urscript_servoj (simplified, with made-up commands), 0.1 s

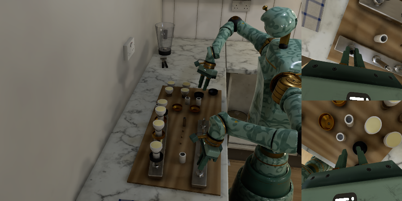R joints 118 55 -123 130 98 -65 48, 404 -192 1002, 21 21 -95, 72 -70 0, 30. L joints 107 97 -109 125 96 -84 67, 373 454 991, 29 5 -96, 21 -98 1, 15. Torso joints 358. Base. Camera 373 1375 1821, 18 -84 -51, -98 -20 -1
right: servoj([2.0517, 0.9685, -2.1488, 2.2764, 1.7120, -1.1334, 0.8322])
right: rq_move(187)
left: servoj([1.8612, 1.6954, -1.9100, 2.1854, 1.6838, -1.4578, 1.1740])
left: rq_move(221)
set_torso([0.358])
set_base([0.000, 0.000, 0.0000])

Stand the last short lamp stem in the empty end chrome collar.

left: servoj([1.8306, 1.6861, -1.9382, 2.1752, 1.6260, -1.3932, 1.1644])
left: rq_move(255)
set_base([0.000, 0.000, -0.0001])
